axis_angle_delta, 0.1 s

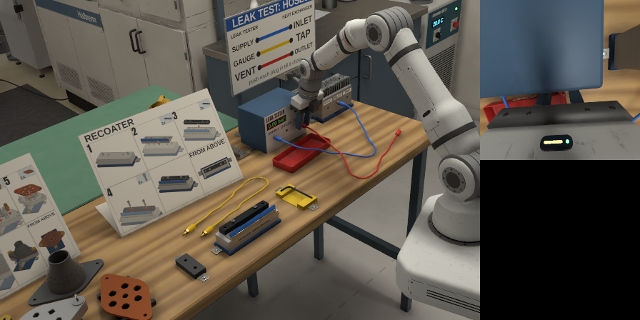R 649 -294 56, 23 -7 -97, -28 -96 0, 30. Base. Camera -95 1151 920, 49 -70 -52, -84 -53 -9

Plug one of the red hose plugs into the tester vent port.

position: -0.8 -0.2 1.6; rotation: 0.08 0.10 -0.99 2.3
